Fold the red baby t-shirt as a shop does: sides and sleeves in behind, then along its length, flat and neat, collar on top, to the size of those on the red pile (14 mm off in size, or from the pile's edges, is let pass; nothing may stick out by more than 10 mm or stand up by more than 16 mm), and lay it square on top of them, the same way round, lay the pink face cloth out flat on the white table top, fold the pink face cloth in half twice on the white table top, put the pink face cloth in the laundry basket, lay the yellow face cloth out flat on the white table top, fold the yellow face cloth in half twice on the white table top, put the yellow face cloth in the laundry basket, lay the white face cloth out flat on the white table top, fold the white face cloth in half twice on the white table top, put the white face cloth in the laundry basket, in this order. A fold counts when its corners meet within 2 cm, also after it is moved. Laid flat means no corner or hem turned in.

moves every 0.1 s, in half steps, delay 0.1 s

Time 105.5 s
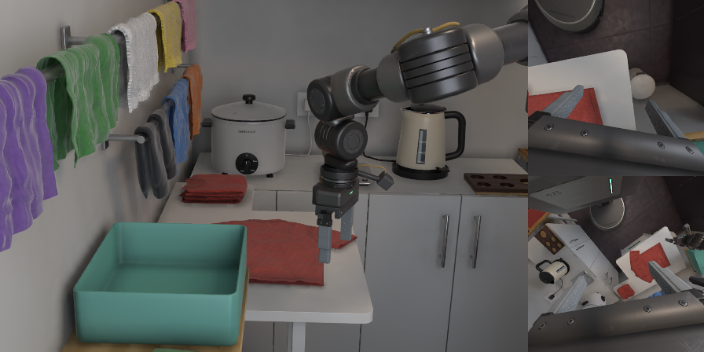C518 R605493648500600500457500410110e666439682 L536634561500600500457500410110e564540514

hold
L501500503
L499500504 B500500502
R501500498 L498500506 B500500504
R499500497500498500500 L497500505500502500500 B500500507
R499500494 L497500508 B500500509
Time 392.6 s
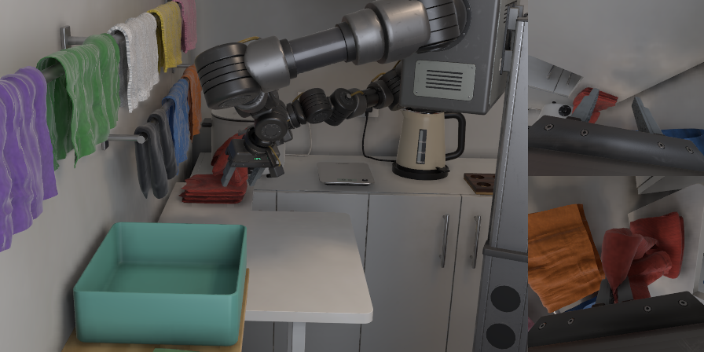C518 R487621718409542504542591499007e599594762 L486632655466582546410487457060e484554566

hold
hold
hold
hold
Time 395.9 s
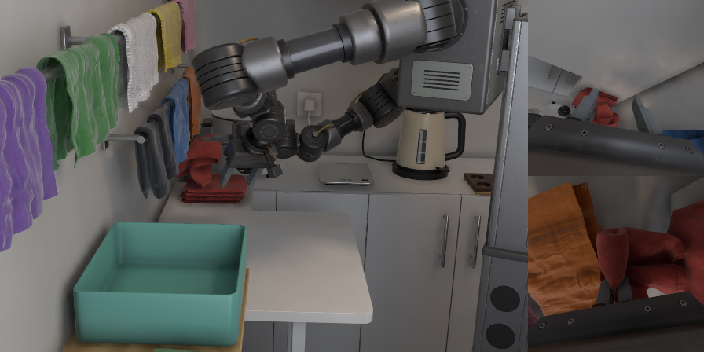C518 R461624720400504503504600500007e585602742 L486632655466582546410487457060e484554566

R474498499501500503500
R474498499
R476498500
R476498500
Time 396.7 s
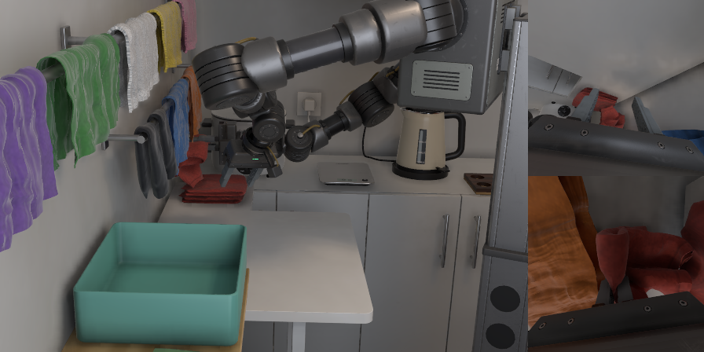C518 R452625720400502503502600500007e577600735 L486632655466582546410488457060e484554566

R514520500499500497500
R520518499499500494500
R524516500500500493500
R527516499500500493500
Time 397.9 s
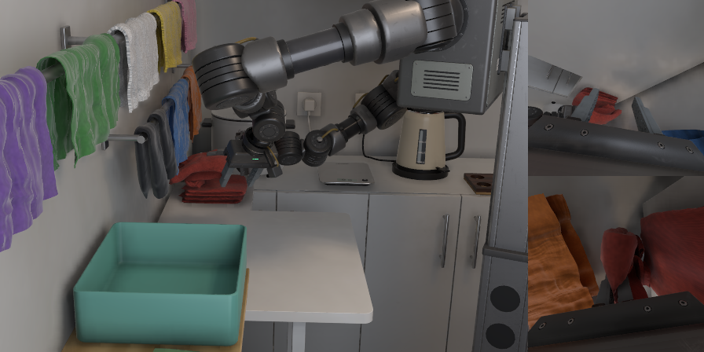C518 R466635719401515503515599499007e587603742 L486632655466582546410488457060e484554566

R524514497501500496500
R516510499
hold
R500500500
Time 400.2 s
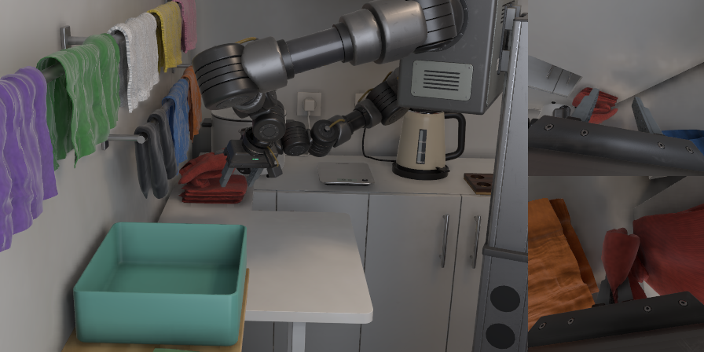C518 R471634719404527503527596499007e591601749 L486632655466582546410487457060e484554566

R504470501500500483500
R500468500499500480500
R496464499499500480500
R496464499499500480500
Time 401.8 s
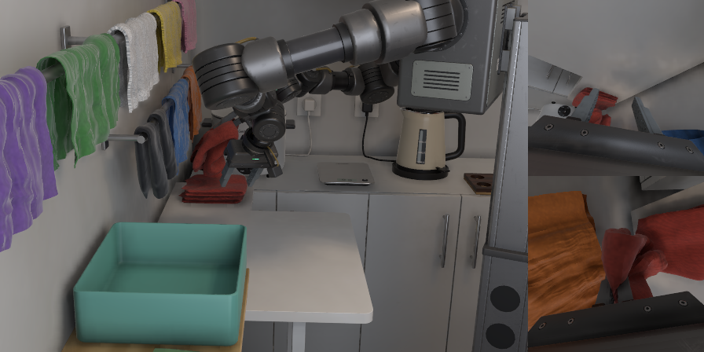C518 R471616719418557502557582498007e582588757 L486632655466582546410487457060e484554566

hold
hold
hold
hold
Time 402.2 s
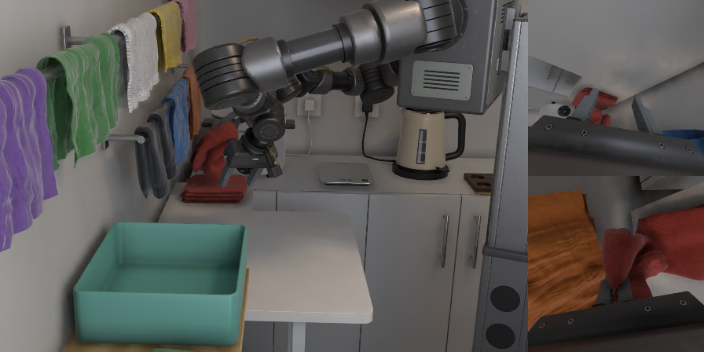C518 R471616719418557502557582498007e582588757 L486632655466582546410487457060e484554566

hold
hold
hold
hold
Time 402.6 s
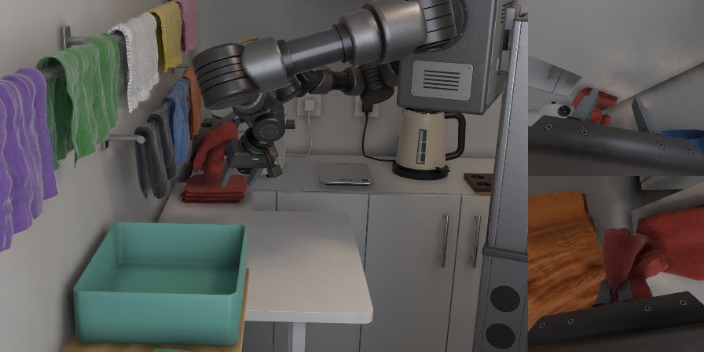C518 R471616719418557502557582498007e582588757 L486632655466582546410488457060e484554566

hold
hold
hold
R490502500501500503500
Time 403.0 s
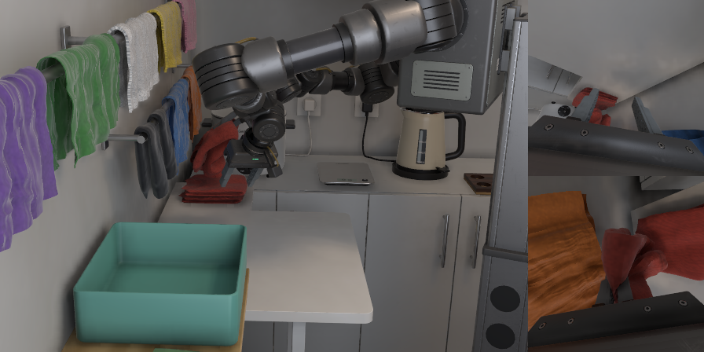C518 R471616719418557502557582498007e582588757 L486632655466582546410487457060e484554566

R477504501501500506500
R470506501502500508500
R470504501502500508500
R471506499502500508500
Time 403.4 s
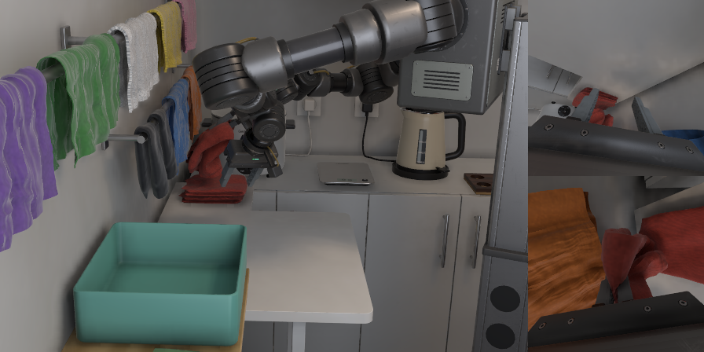C518 R467617719416555503555584498007e580588756 L486632655466582546410487457060e484554566

R473504501500500510500
R474506502500500510500
R477504501500500507500
R477504501500500507500
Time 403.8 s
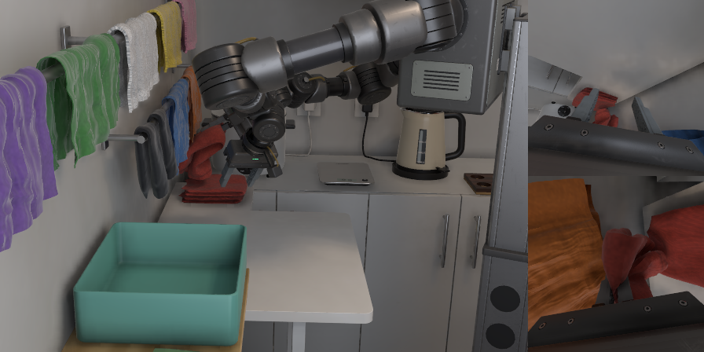C518 R462618719413550503550587499007e579588754 L486632655466582546410487457060e484554566

R478506500500500507500
R477508501500500507500
R478506500501500506500
R487512501501500506500
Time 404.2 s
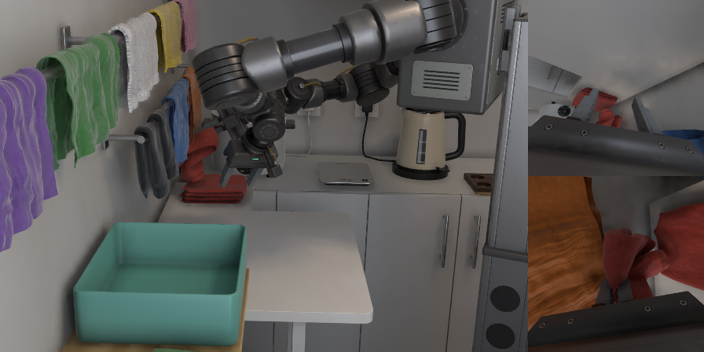C518 R457620720411546503546589499007e576589751 L486632655466582546410487457060e484554566

R496520499501500506500
R502528501501500506500
R503526499501500506500
R511522498501500506500
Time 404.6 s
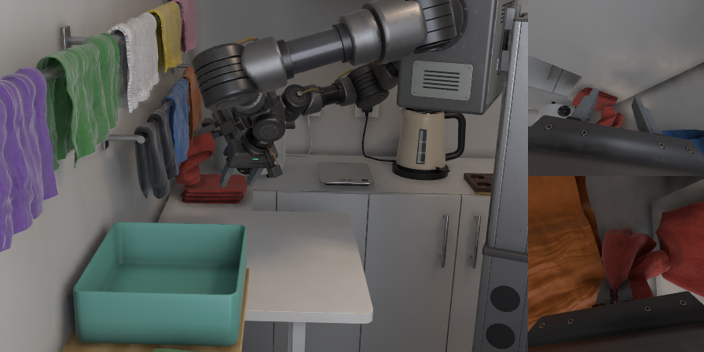C518 R455623720409542503542591499007e576590749 L486632655466582546410488457060e484554566

R520516499498500506500
R524512500498500506500
R526512501501500506500e522508510
R527514499501500506500
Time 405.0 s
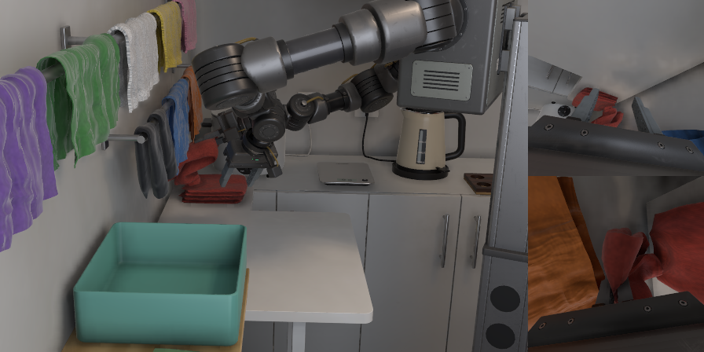C518 R458627720408539503539592499007e579593749 L486632655466582547410488457060e484554566

R526512498501500506500
R526514498499500504500
R526512498501500506500
R526512501500500507500
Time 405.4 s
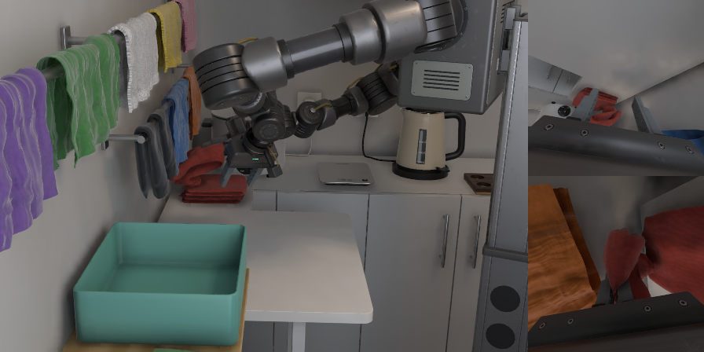C518 R463629719407536503536593499007e584595750 L486632655466582546410487457060e484554566

R524514500500500507500
R526514498500500507500
R524514497502500508500
R524514500502500508500
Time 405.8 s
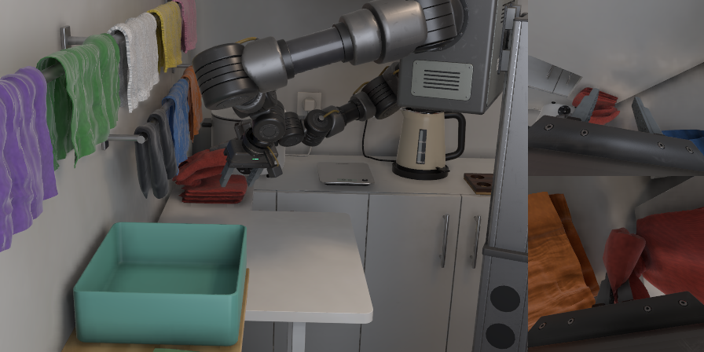C518 R468632719405532503532595499007e588598750 L486632655466582546410487457060e484554566

R524514500500500510500
R524514500499500509500
R523514499500500507500
R514508500
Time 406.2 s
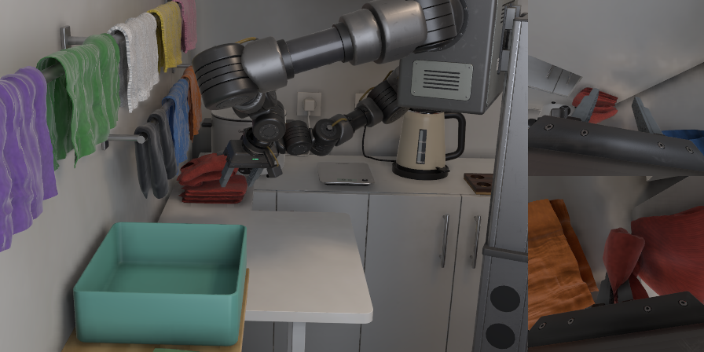C518 R473635719404526503526596499007e593601750 L486632655466582546410488457060e484554566

hold
hold
hold
hold
hold
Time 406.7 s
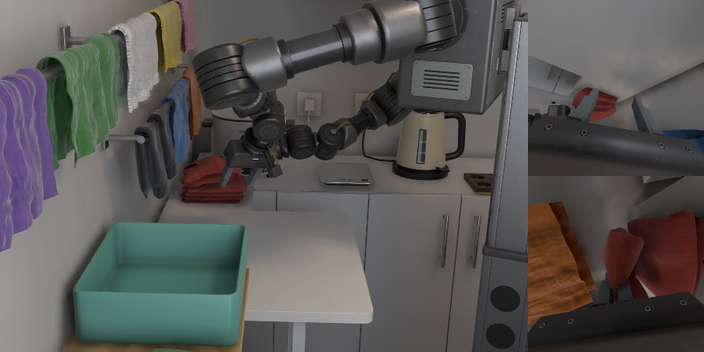C518 R475636719403525503525597499007e594602749 L486632655466582546410487457060e484554566

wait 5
R503506499501500503500
R507514500501500506500
R511520498500500507500
R511518498500500507500
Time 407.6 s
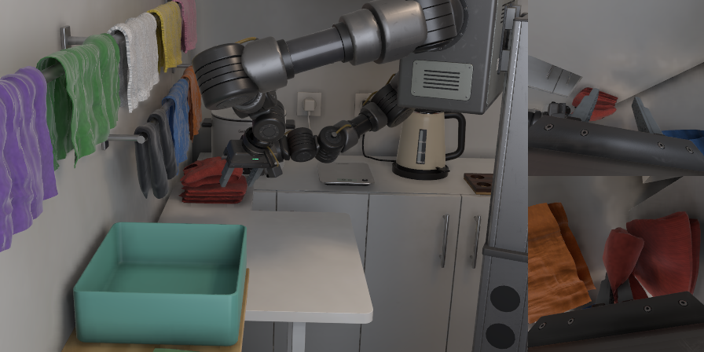C518 R476638719403523503523597500007e595603749 L486632655466582546410488457060e484554566

R511518498501500506500
R510516500501500506500
R508518498499500504500
R506518499499500504500
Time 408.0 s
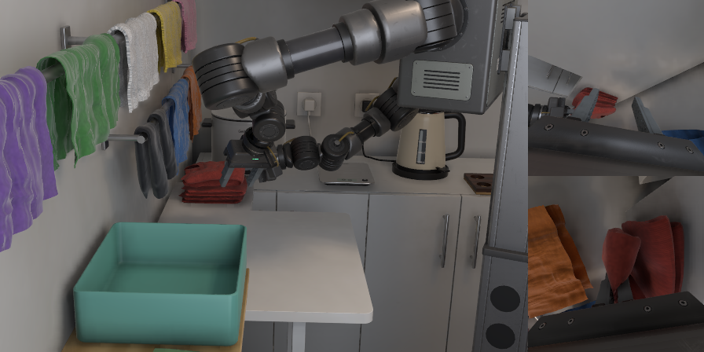C518 R478641719402519503519598500007e596605746 L486632655466582546410487457060e484554566

R504518501499500504500
R503518499499500504500
R503518499499502504500
R503516499
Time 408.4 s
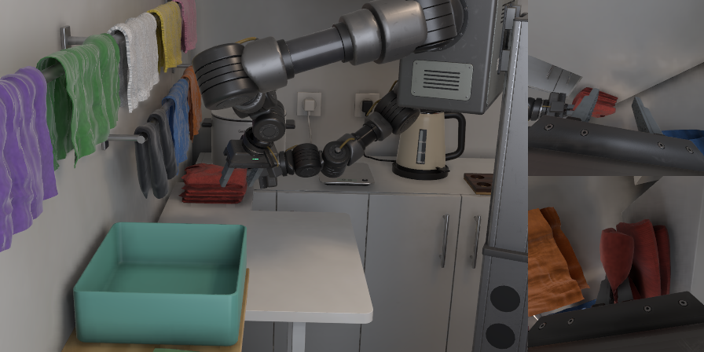C518 R478645719401516503516599499007e597607744 L486632655466582546410487457060e484554566

R504518501502500504500
R503516499502500504500
R503512499501500503500
R500504500
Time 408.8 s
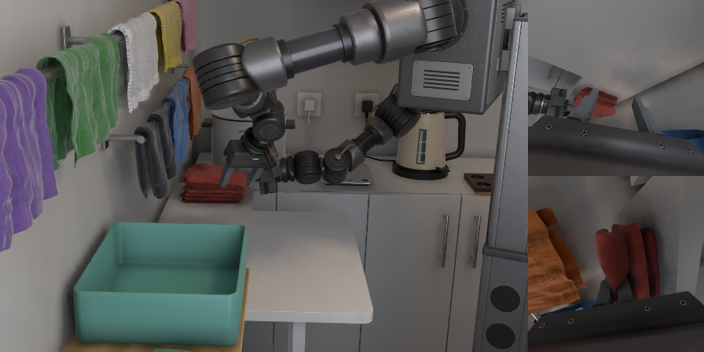C518 R479648719401514503514599500007e597608741 L486632655466582546410487457060e484554566

hold
hold
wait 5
L487502532500500500497
L476504566500500500494
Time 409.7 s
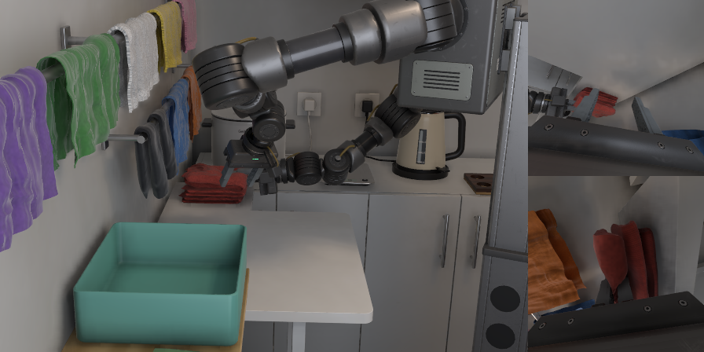C518 R479648719401514503514599500007e597609740 L486633655466582546410487457060e484554566

L468504588
L467506589500500500497
L467504586e499500582
L468504585500500500497
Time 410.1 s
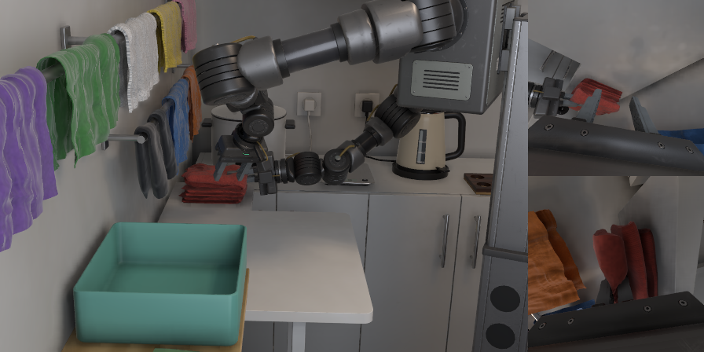C518 R479648719401514503514599499007e597609740 L480634671466582547410488457051e483555579

L468502585
L470504586500500500497
L468504588
L468506585
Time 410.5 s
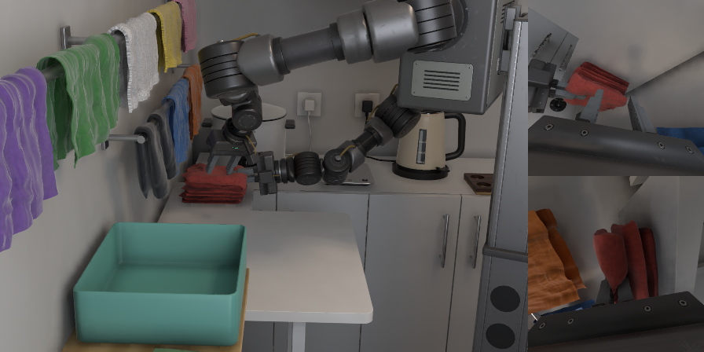C518 R479648719401514503514599500007e597609740 L473634688467582546410488457045e484555595

L471508577e518500579
L475510571
L476510569
L476512569
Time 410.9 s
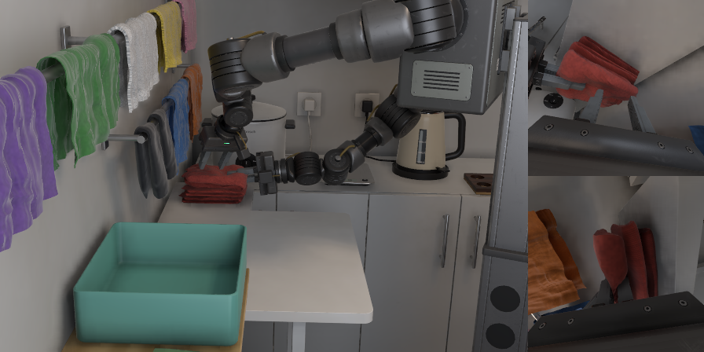C518 R479648719401514503514599500007e597609740 L468636703467582546410488457045e487556611

L478512567
L480514564
L486518541
L495526518
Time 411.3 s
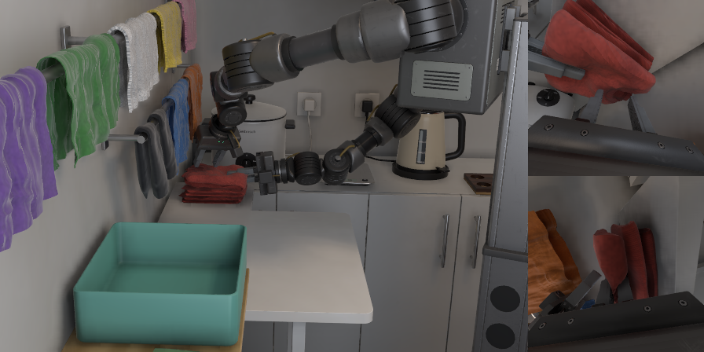C518 R479648719401514503514599500007e597609740 L463639716467582546410488457045e494558625

L499530502
L499530497
L499518497
hold
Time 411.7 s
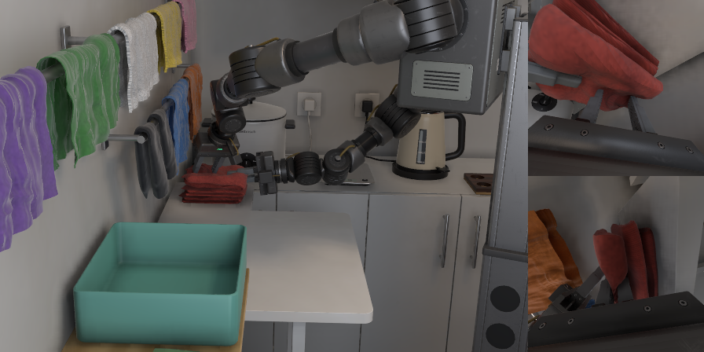C518 R479648719401514503514599500007e597609740 L463644717466582546410488457045e497561628

hold
hold
hold
hold
hold
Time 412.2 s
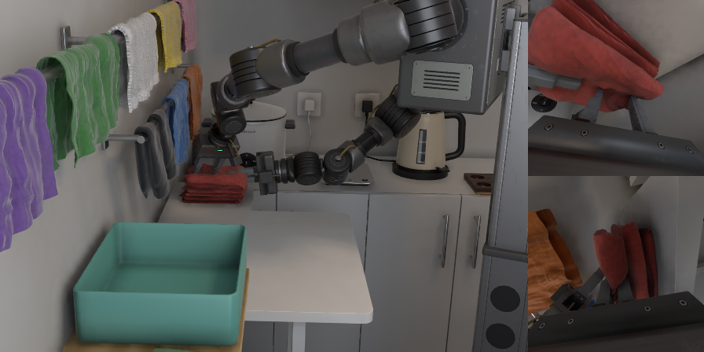C518 R479648719401514503514599500007e597609740 L463645717466582547410488457045e497562628

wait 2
L500504500
L500508500
L500512500
L500512500499500502500
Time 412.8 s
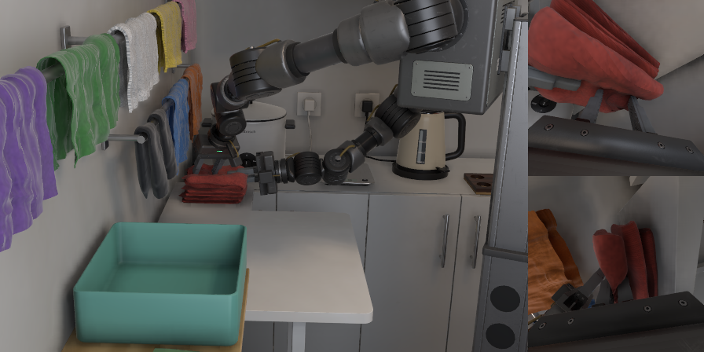C518 R479648719401514503514599500007e597609740 L463646717466582547410488457045e498562629

L500512500
L500512500
L500514500
L500498500
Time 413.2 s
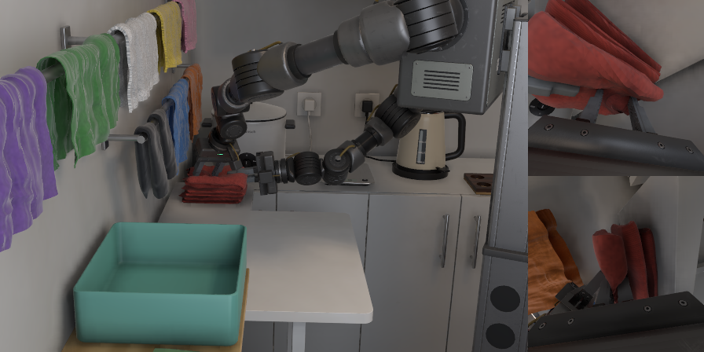C518 R479648719401514503514599500007e597609740 L463648717466582546411487457045e499564629

hold
L498494499
hold
hold
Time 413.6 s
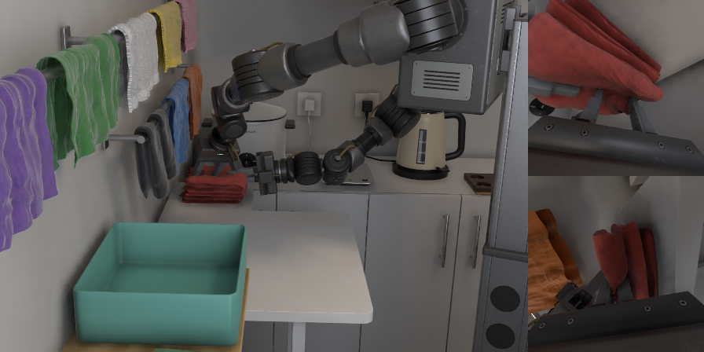C518 R479648719401514503514599500007e597609740 L463648717466582546411487457045e499564629

hold
R500498500
R500496500500500500507
R500494500
R500494500500500500508
R500494500
R500492500500500500506
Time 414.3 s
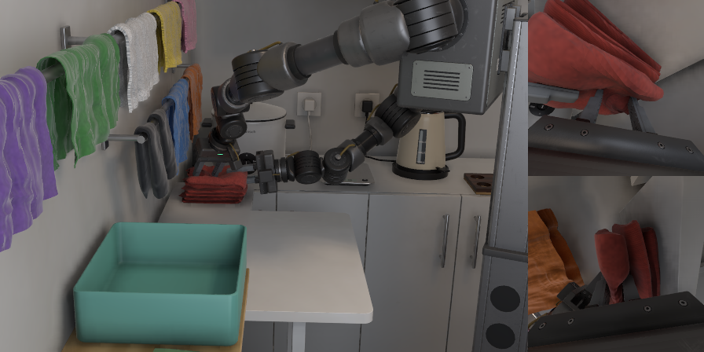C518 R479647719401514503514599500020e597609741 L463648717466582546411487457045e499564629

R500492500
R500492500500500500506
R500492500
R503492499
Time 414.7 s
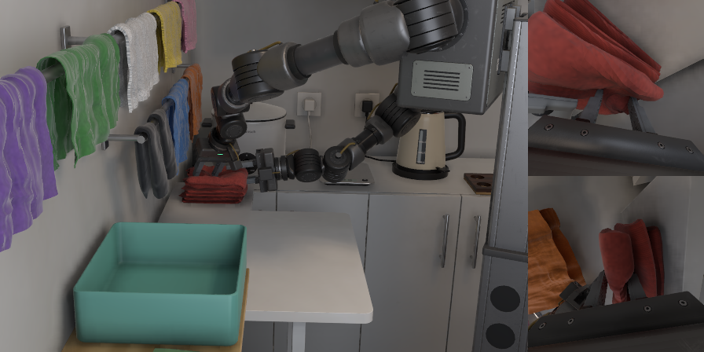C518 R479646719401514503514599500032e597608742 L463648717466582546411487457045e499564629

R510494500
R517498500
R522500500
R523500499
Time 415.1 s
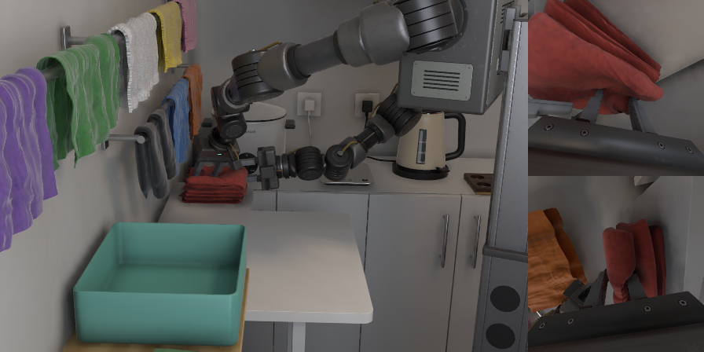C518 R480645719401514503514599500032e599608743 L463648717466582546411487457045e499564629

R521500498
R523500499
R523500499
R523500499
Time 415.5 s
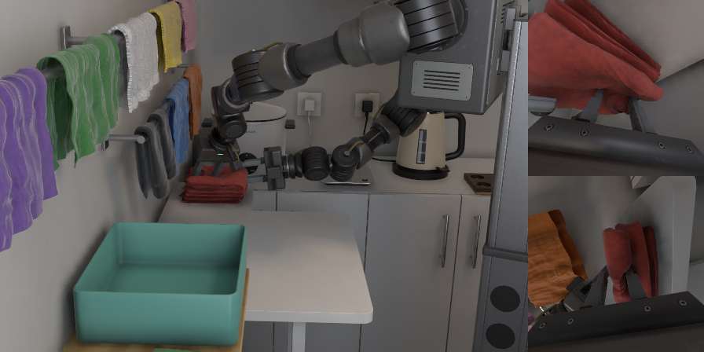C518 R485645719401514503514599500032e602609744 L463648717466582546411487457045e499564629

R526498498
R530498499
R533498498
R532498500
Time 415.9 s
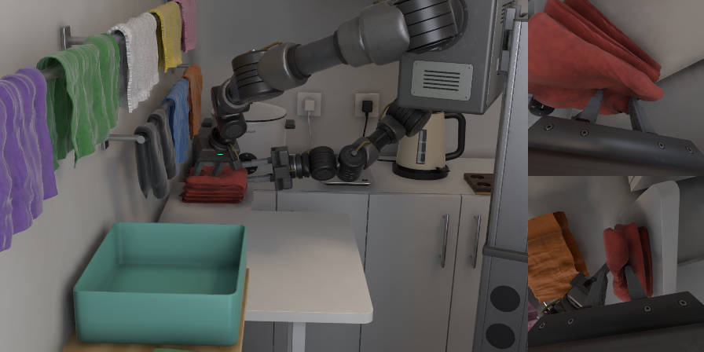C518 R490645718401514503514599500032e606609746 L463648717466582546411487457045e499564629

R532498500
R533500498
R531500497
R530498499
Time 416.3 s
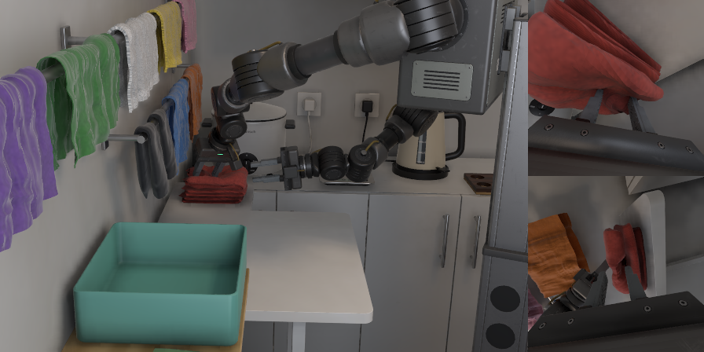C518 R496645718401514503514599499032e611609748 L463648717466582546411487457045e499564629

R520498499
hold
hold
hold
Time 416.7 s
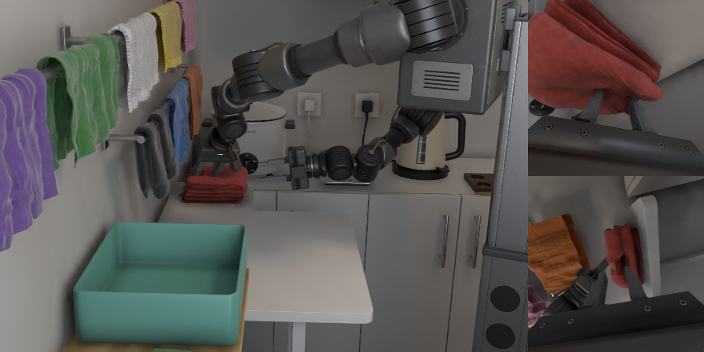C518 R500644718401514503514599500032e615609749 L463647717466582546411487457045e499564629

L501488498
L502476497
L503468495
L503470495
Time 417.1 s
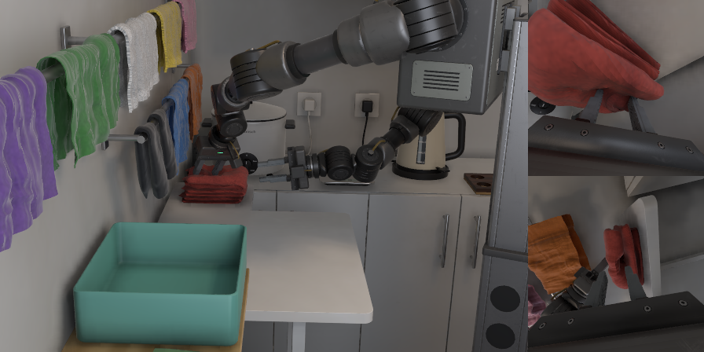C518 R500644718401514503514599500032e615609749 L463645717466582546411487457045e498563628

L503470495
L505468493
L518460481
L532452468
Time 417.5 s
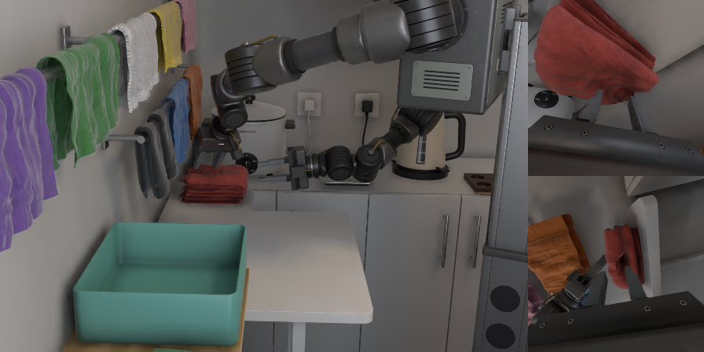C518 R500644718401514503514599500032e615609749 L464639716466582546411487457045e495559626

L538446456e467468450
L541444455e470466452
L541446455e475470458
L541448458e479474461
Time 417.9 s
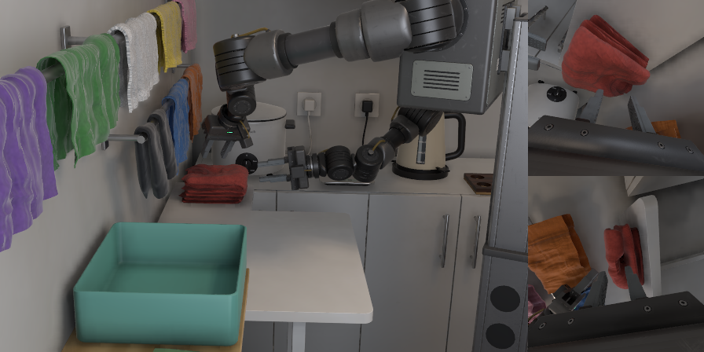C518 R500644718401514503514599500032e615609749 L471630709466582546411487457045e489554617

L541448458e481472465
L540450460e485472473
L525466474
L511486488
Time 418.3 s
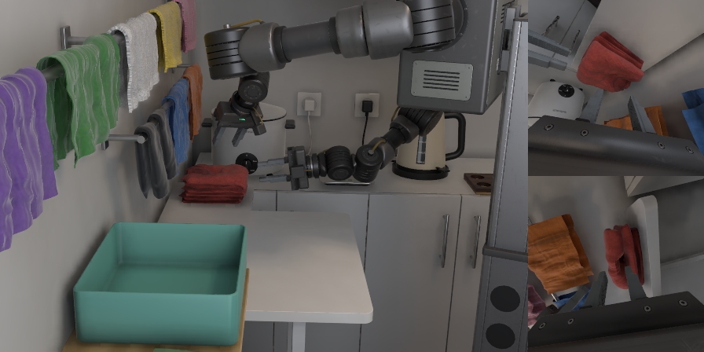C518 R500644718401514503514599500032e615609749 L478619700466582546411487457045e485549609

hold
hold
hold
R500496500514498500500
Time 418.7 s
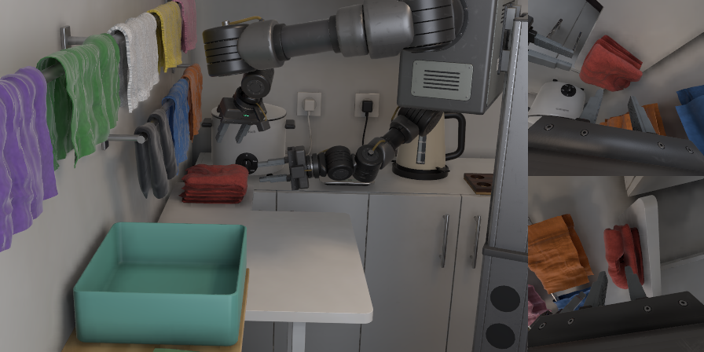C518 R500644718401514503514599500032e615609749 L480617699466582546411487457045e485548609

R501490498529496501500
R500486500538496502500e488490511
R500488500538496502500
R499488502539496500500
